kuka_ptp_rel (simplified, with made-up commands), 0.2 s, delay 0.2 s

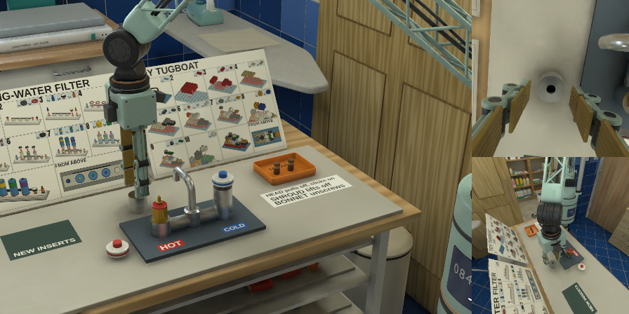R joints 43 47 90 0 43 138, 658 -585 93, 0 0 -100, 1 100 0, 62. Torso joints 151. Camera 1171 810 886, -44 -78 -44, -87 49 1

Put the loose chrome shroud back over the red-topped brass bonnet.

PTP_REL {A1 0.02, A2 0.88, A3 0.21, A4 0.00, A5 -1.09, A6 -0.02}
